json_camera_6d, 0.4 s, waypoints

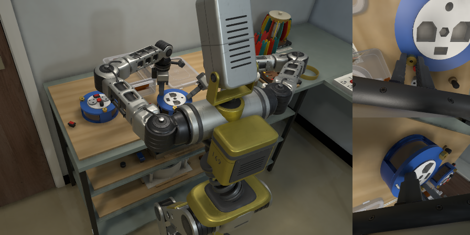R 58 -94 1316, -74 59 32, -29 14 -95, 0. L -67 -118 1334, -7 74 66, 9 67 -74, 18. Base. Camera 1705, 7 -74 -66
{"right": {"position": [0.058, -0.094, 1.316], "rotation": [0.603, 0.795, -0.067, -0.292, 0.141, -0.946], "gripper": 0.000}, "left": {"position": [-0.067, -0.118, 1.334], "rotation": [0.993, -0.006, 0.117, 0.091, 0.669, -0.738], "gripper": 0.018}, "base": [0.000, 0.000, 0.000]}

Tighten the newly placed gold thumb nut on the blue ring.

{"right": {"position": [0.058, -0.092, 1.318], "rotation": [0.606, 0.792, -0.071, -0.296, 0.142, -0.945], "gripper": 0.000}, "left": {"position": [-0.066, -0.118, 1.334], "rotation": [0.937, 0.280, -0.209, -0.341, 0.608, -0.717], "gripper": 0.000}, "base": [0.000, 0.000, 0.000]}
